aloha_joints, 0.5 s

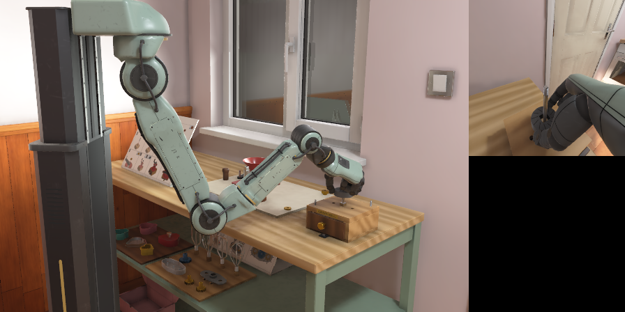R joints -16 17 115 13 -86 34, 625 253 131, 2 54 -84, 100 -4 0, 33, tips 20 20 149, 19 91 150, 8 54 76, -14 52 67. Torso joints 576. Base. Camera 440 -1189 573, -11 97 -23, 99 11 0
[-0.276, 0.297, 2.013, 0.223, -1.506, 0.591, 0.29, 0.020, 0.020, 0.149, 0.019, 0.091, 0.150, 0.008, 0.054, 0.076, -0.014, 0.052, 0.067, 0.576, 0.000, 0.000, 0.000]

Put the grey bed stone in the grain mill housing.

[-0.278, 0.249, 1.970, 0.222, -1.413, 0.574, 0.16, 0.022, 0.041, 0.145, 0.021, 0.070, 0.146, 0.008, 0.053, 0.077, -0.014, 0.052, 0.067, 0.576, 0.000, 0.000, 0.000]
